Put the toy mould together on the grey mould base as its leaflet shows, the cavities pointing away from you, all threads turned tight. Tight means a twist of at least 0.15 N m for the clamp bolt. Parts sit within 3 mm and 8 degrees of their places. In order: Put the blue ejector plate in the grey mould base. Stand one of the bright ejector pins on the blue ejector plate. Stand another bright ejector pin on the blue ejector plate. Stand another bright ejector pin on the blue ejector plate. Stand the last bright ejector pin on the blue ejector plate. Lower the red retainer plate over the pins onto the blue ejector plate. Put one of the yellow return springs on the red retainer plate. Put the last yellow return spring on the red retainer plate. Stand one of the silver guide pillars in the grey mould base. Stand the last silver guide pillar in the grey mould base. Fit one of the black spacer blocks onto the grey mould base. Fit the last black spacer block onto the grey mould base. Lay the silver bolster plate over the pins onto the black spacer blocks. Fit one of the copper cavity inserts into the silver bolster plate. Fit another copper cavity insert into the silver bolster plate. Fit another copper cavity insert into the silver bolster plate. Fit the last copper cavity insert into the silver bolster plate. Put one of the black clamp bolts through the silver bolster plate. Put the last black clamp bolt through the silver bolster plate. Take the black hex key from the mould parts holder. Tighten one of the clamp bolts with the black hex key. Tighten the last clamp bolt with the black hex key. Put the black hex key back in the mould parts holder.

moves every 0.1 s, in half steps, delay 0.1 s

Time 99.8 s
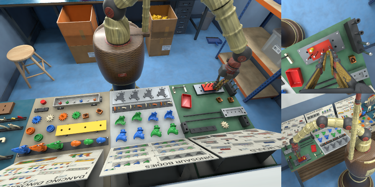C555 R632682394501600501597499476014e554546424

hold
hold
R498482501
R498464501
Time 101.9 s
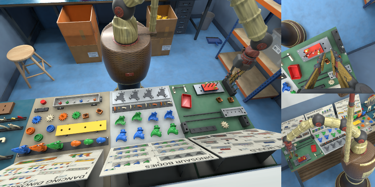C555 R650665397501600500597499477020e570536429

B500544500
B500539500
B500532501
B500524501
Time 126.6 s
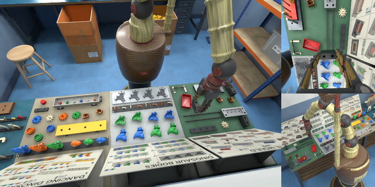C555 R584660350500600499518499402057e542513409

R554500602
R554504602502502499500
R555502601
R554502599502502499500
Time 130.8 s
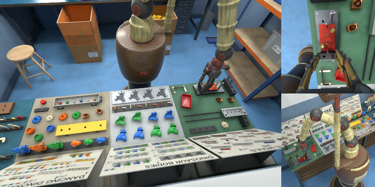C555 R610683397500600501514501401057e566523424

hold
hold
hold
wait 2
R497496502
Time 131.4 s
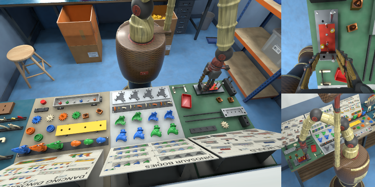C555 R610684396500600501514501401068e566523424

hold
R497484502
R498462501
R507440492
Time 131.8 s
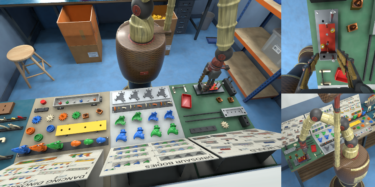C555 R610682397500600501514501401068e565521425

R519430476
R540440453500502500500
R560466430500504500500
R571490417
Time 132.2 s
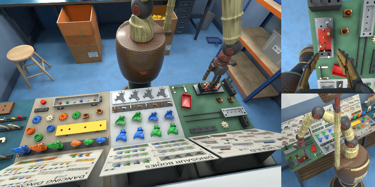C555 R616670390501600500514500401068e564518424

R574504412498504501500
R573506413498504501504
R570508416499504498500
R570510416499504498500
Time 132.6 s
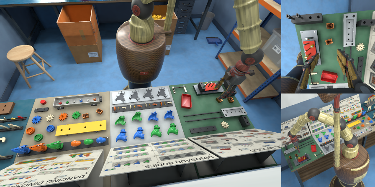C555 R631671372499600501511501401068e572530414

R572512416
R574514415498504497500
R574514415498504497500
R571512417
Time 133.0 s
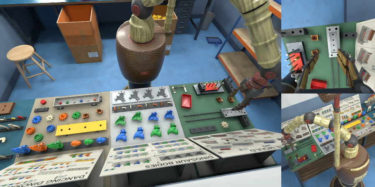C555 R647674354499600501508501400072e580546405

R566512421497502500500
R555510434496504498500
R541506452
R523500473
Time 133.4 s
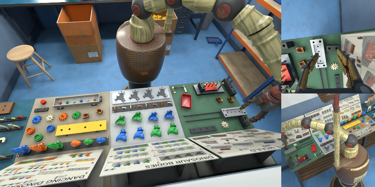C555 R660677338499600501506501400072e586565398

R507496490
hold
hold
hold
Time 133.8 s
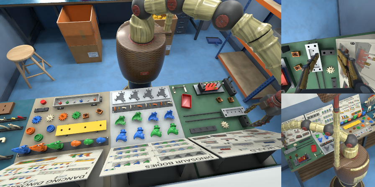C555 R662677336500600500506500400072e586567398

hold
hold
hold
hold
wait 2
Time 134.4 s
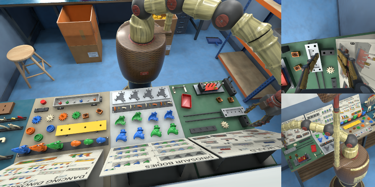C555 R662678336500600500506500400072e586567398

R495494504
hold
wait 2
R497510502
R495522504502500499500
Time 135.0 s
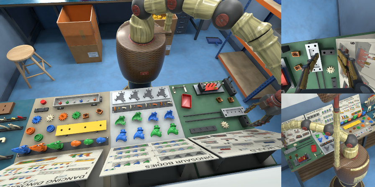C555 R662678336500600499506499400072e586567398

R495528504
R497522502
R495518504
R495516504
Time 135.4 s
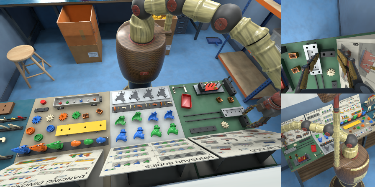C555 R662684336500600500506500400072e587571397

hold
hold
hold
R497496502500500500474
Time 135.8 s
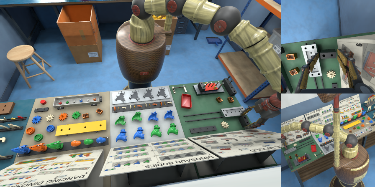C555 R662686336500600500506500400072e587572397

hold
hold
hold
hold
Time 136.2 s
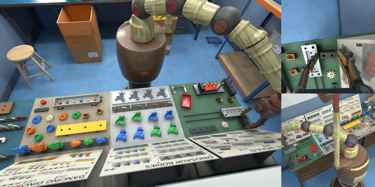C555 R662686336500600500506500400068e587573397

hold
hold
hold
hold
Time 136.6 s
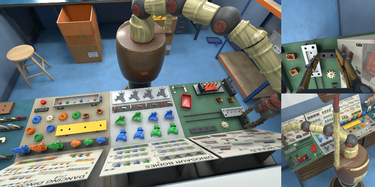C555 R662686336500600500506500400058e587573397

hold
hold
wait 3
R497474502
R497448502
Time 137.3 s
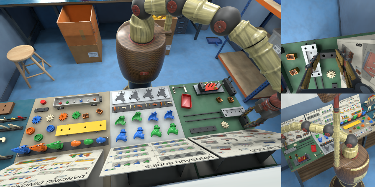C555 R662686336500600501506501400057e587572397

R500412503499498498500
R494392509500492500500
R490394527500464500500
R483410548501436502500
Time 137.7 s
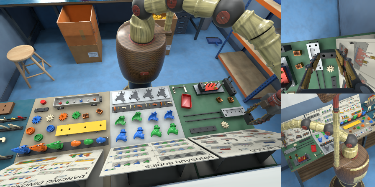C555 R662669337500600500510500401057e584557400

R478438564501414502500
R477458570501406502500
R475476571501402502500
R475484571503402500500
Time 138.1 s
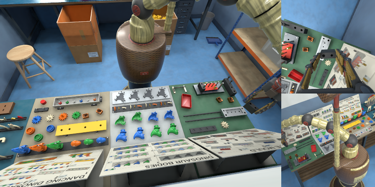C555 R658659349500600500566500425057e581542408

R474490572503402500500
R474494572501402502500
R475496571500400500500
R477500572500400500500
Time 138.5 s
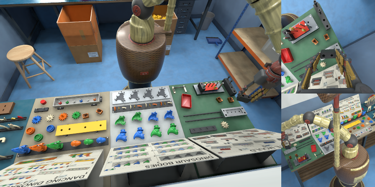C555 R653658364499600499599500486057e578532416

R475500571501402502500
R475500571501402502500
R474500569501402502500
R475500571502402499500
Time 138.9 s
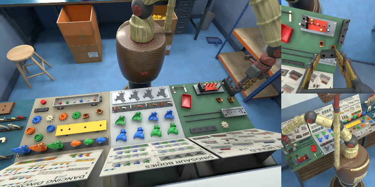C555 R648660380500600498579501561057e575526423

R475500571502402499500
R475498571500402500500
R476500568501406502500
R478500561501414502500
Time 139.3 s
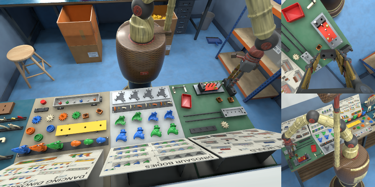C555 R644661392501600498530502596057e573521430

R483500548502432499500
R487496532502454499500
R490494517500476500500
R495494506500492500500
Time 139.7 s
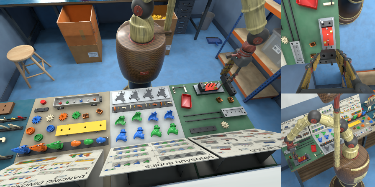C555 R641662401501600499487501599057e571519434

hold
R498494501
hold
hold
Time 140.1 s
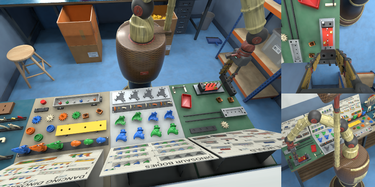C555 R641662401502600499485501599057e571519434

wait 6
R498500501
R500508500
R498512501
R498510501
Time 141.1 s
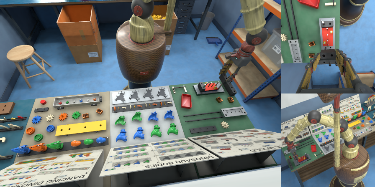C555 R641664401501600499485501599057e573520433

R497504502
hold
hold
hold
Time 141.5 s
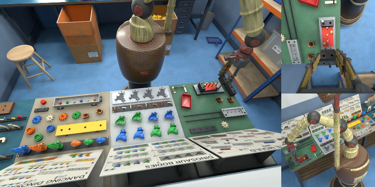C555 R641665401502600499485501599057e573521433

R498512501
R498530501
R497544502
R498544501
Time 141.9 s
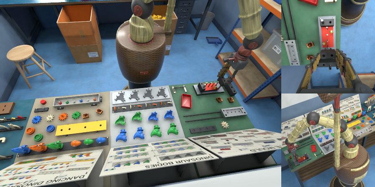C555 R641671401501600499485501599057e576524432

R495544504
R497538502
R497526502
R498514501
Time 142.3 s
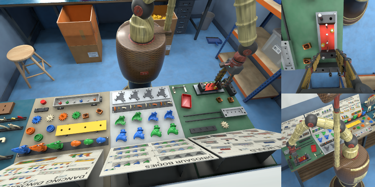C555 R641681401501600499485501599057e579530430

hold
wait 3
R497498502500500500510
hold
hold
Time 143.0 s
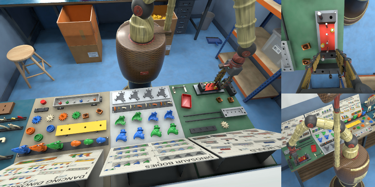C555 R641681401502600499485501599057e579531430

hold
hold
hold
R498484501
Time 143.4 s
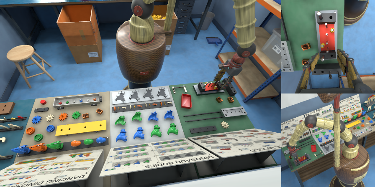C555 R641682401501600499485501599068e579531430

R498460501
R502440483
R508434457
R517446425
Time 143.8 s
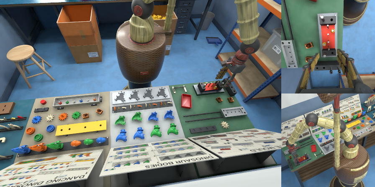C555 R642672398502600499485501599068e576526430

R521470404501500502500
R524490392501500502504
R525500389
R523504390498500501500
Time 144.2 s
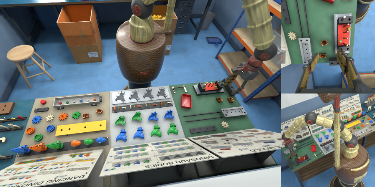C555 R647669376501600500485500599068e578532419

R520508393498500501500
R520522403
R518540417
R511552444
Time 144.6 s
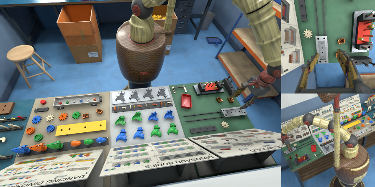C555 R652674355499600501485499599072e581546407

R505548476499500498500
R499532498
hold
hold
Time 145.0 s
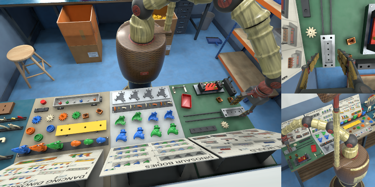C555 R653682352500600501485499599072e583552405

R497496502
hold
hold
hold
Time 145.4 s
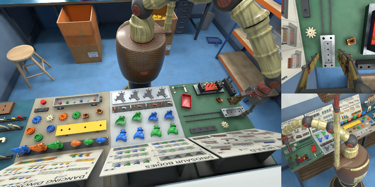C555 R652682352500600500485500599072e583552405

R498498501
hold
hold
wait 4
R500510503
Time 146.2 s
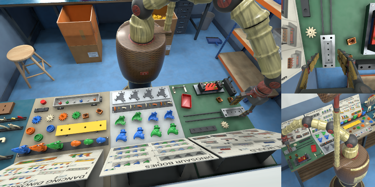C555 R653682352500600500485500599072e583553404

R501522504
R498528504
R498522501
R497518502
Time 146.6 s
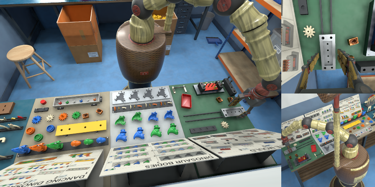C555 R653688352500600500485500599072e584556404

R497516502
R497508502
hold
hold
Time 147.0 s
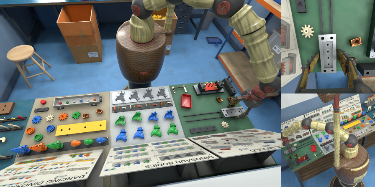C555 R653690352500600500485500599072e585558403

R498494501500500500474
R498496501
hold
hold
hold
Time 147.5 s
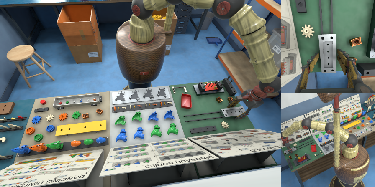C555 R653690352500600500485499599068e585559403

hold
hold
hold
hold
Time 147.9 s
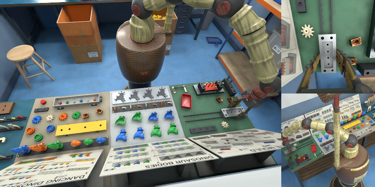C555 R653690352500600500485500599058e585559403

hold
hold
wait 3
R497474502
R497450502
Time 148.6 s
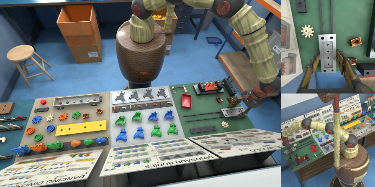C555 R653690352500600501485499599057e584558404

R500418503499500498500
R493404510
R483404530
R468418554
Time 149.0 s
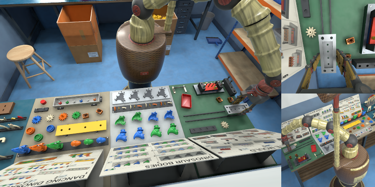C555 R652675353501600500485500599057e580544407

R456446575
R450468587
R445490593
R446496592
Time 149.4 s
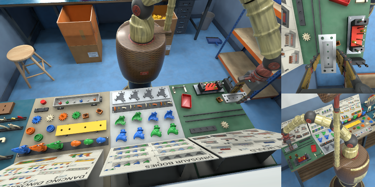C555 R643666369501600499485501599057e574529417

R445502593501500502500
R445502591
R447502587
R453500577
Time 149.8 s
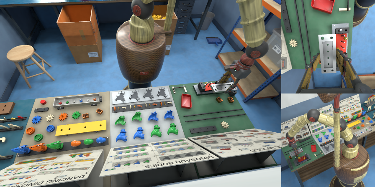C555 R632668388501600499485501599057e569521426

R463500560
R475498541
R487496522
hold
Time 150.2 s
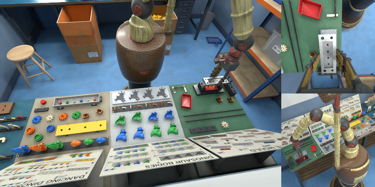C555 R626668399500600500485500599057e567518431

hold
hold
hold
hold
